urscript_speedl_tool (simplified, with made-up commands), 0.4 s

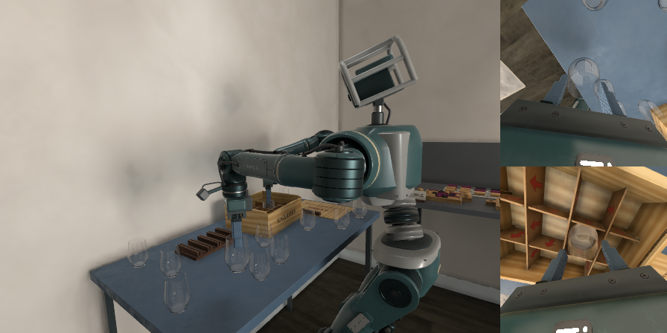R 78 371 1340, 0 100 0, 11 0 99, 64. L -49 302 712, 0 100 0, -14 0 99, 57. Base. Camera 1281, -1 15 99, 100 4 0

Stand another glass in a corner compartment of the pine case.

right: speedl(in_tool([-0.026, 0.097, -0.128, -0.05, 0.11, 0.26]), a=5)
right: rq_move(81)
left: speedl(in_tool([-0.063, 0.215, -0.069, -0.06, 0.00, 0.10]), a=5)
left: rq_move(137)
set_base([0.000, 0.000, 0.000])
